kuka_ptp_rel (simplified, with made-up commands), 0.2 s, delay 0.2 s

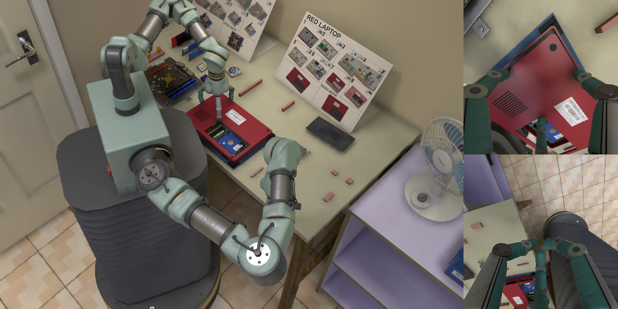R joints 114 69 -97 131 -114 119 45, 346 -316 990, 0 0 -100, -92 39 0, 14, tips 0 -15 146, 13 7 146, -13 7 147. L joints 105 52 -115 132 -118 88 67, 371 232 860, 0 0 -100, 97 26 0, 114, tips 0 65 148, 57 -31 147, -58 -31 147. Torso joints 301. Base. Camera -47 -925 2136, 24 57 -79, 93 -37 1

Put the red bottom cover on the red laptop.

R: GRIP(13.8)
L: PTP_REL {A1 -0.04, A2 0.87, A3 -0.43, A4 -0.51, A5 -0.15, A6 -0.19, A7 -1.27}
L: GRIP(99.3)
